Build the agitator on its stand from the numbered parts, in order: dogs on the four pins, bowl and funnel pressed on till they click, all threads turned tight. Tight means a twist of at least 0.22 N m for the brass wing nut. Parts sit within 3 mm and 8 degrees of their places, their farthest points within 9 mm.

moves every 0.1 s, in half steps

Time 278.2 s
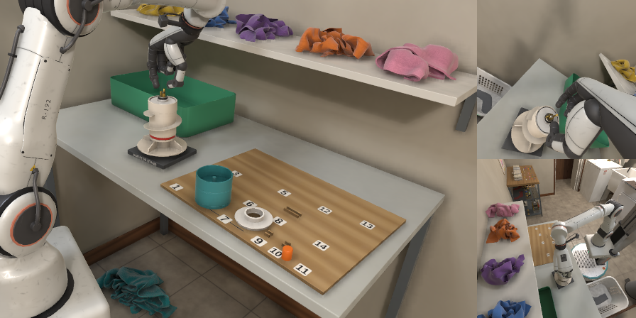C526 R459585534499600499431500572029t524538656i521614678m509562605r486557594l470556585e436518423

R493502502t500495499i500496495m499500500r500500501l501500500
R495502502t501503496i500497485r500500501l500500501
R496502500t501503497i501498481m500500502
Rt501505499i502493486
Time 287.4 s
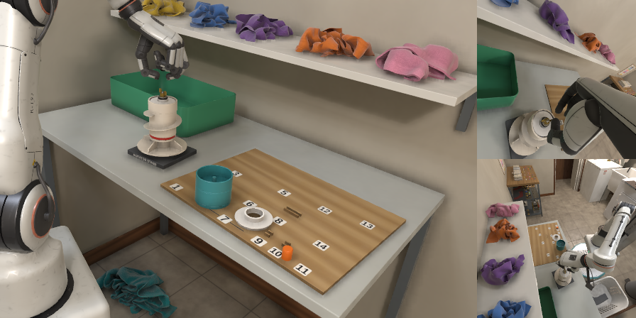C526 R457581534499600500600501510004t524548654i525585656m509562602r486558592l469556582e419516422

Rm499500503l501500502
Rt500500501i500501501r500500502
Rt500494507i498510510
Rt500475520i496531521
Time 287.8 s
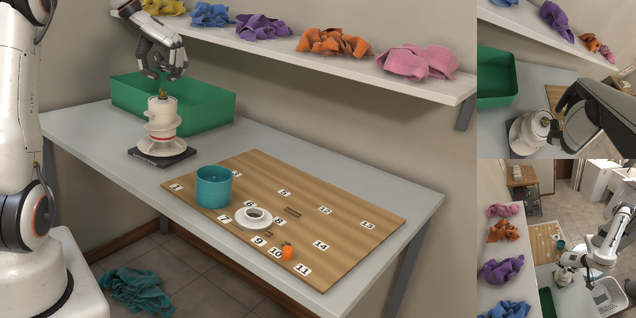C526 R457581534499600500600501510012t524544660i524593665m509562605r486558594l470556584e419516422

Rt500455521i495550518m500500501
Rt498449512i498544508
Rt498464501i501523499
Rt498483498i502512498
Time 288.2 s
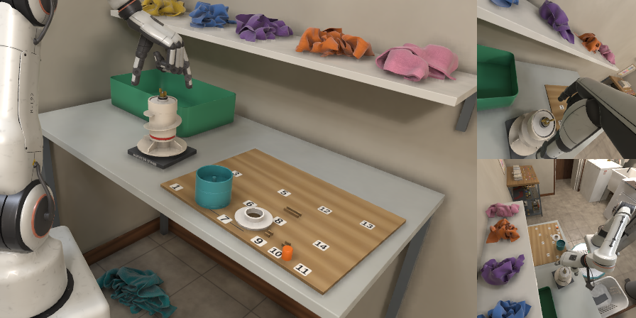C526 R457581534499600500600501510092t522489676i521643678m509562605r486558594l470556584e419516422

Rt499493498
Ri500504499
hold
hold
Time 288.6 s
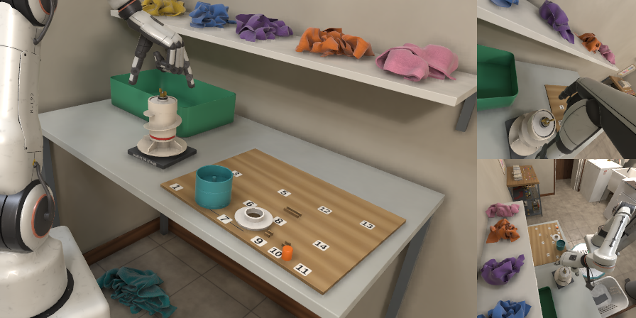C526 R457581534499600500600501510099t522485675i522648676m509562605r486558594l470556584e419516422

R507496488t500507502i500491502
R516494474500498500500t500513502i500486502
R529500457500492500500t500516501i500484501
R538512444500482500500t500511500i500489500
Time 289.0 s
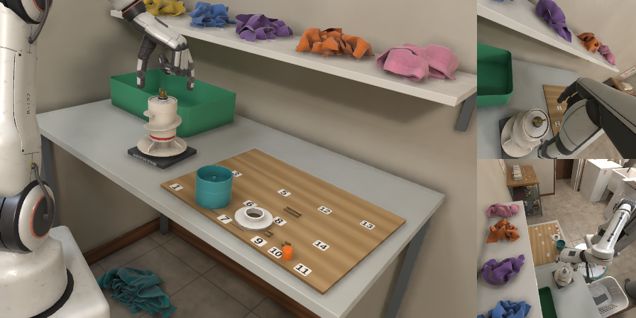C526 R462581527499600499599501514075t522500677i522631678m509562605r486558594l470556584e420514416

R542520439502474501500t500507500i500496500
R540520440502468501500t500504500i500498500
R538520444501466498500t500505500i500494500m500500499r500500499
R538522444501466498500t500500499i500499500m501500500r500499500
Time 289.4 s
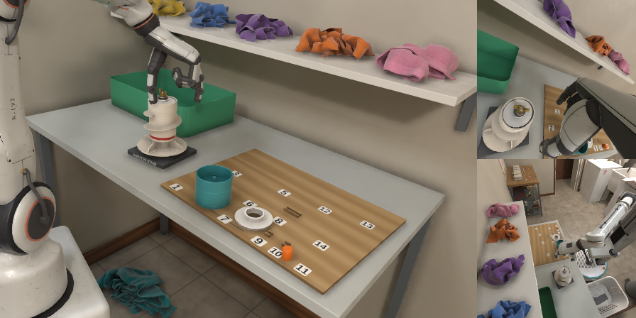C526 R470586515499600499592501538066t522506677i522625678m509562605r486558594l470556584e419511399

R539524442501466498500t500499500m501500500
R539524442501464498500m500500501
R538524444503464499500
R540524444502466501500
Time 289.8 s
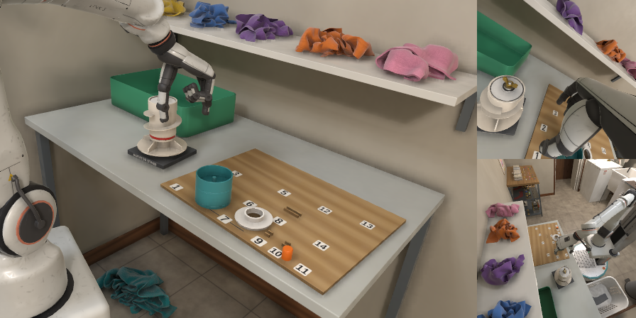C526 R478592503499600500578501562069t522504677i522628678m509562606r486557594l470556584e416511386

R541526443500466500500
R540526444501466498500
R537526446501468498500
R534524449500470500500
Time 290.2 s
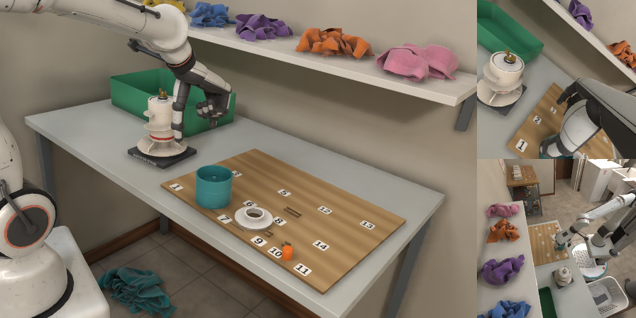C526 R487598491500600500560501580069t522504677i522628678m509562606r486557594l470556584e411511381

R533524452500470500500
R532524454500470500500
R535526453500472500500
R536530449501472498500
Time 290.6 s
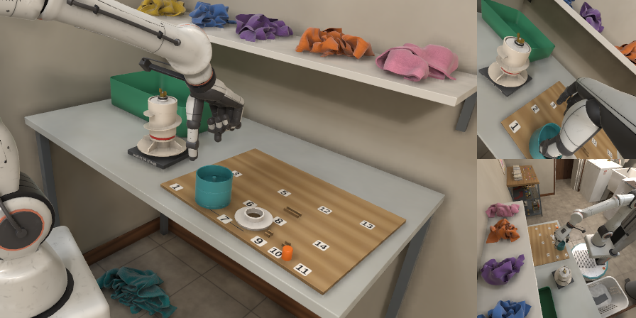C526 R494604481500600500541500591069t522504677i522628678m509562606r486557594l470556584e409511384

R536534449501476498500
R528532459500486500500
R519526473
R509520486
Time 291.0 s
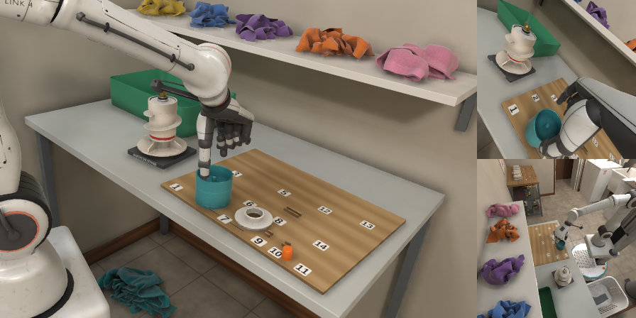C526 R499611474500600501532499595069t522504677i522628678m509562606r486557594l470556584e412511387

R502512494
R499504497498500499500
hold
hold
